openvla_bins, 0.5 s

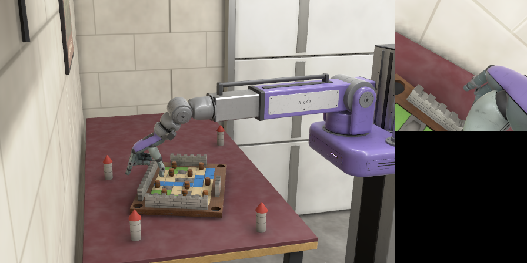R -168 129 1476, -1 96 30, -100 -2 5, 60, tips 15 -6 122, 15 100 120, 6 37 87, -9 32 79, -18 32 71. Base. Camera 672, -1 -95 -32

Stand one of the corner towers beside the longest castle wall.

128 131 58 129 108 121 91 128 141 128 128 117 130 128 128 128 128 128 128 128 128 128 128 128 128
